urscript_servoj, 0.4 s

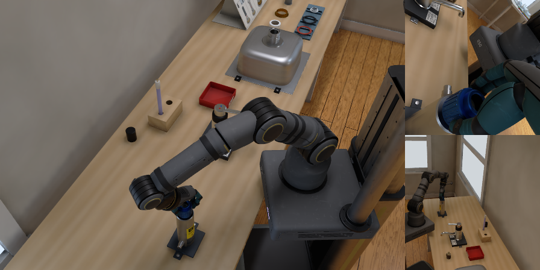R joints -25 41 0 73 -5 104 172, 423 144 195, -1 0 -100, -83 -56 1, 35, tips 13 13 105, 17 61 105, 4 60 105. Torso joints 538. Base. Camera 397 706 1138, -2 -66 -75, -100 3 1
servoj([-0.4437, 0.7101, 0.0046, 1.2730, -0.0904, 1.8089, 3.0056])
rq_move(144)
set_thumb([0.013, 0.013, 0.105])
set_index([0.017, 0.061, 0.105])
set_middle([0.004, 0.060, 0.105])
set_torso([0.538])
set_base([0.000, 0.000, 0.0000])

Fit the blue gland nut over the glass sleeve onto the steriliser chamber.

servoj([-0.8252, 0.8698, -0.8002, 1.2387, 0.5464, 1.9161, 3.0437])
rq_move(191)
set_thumb([0.015, 0.029, 0.102])
set_index([0.017, 0.055, 0.103])
set_middle([0.004, 0.058, 0.104])
set_torso([0.537])
set_base([0.000, 0.000, 0.0004])
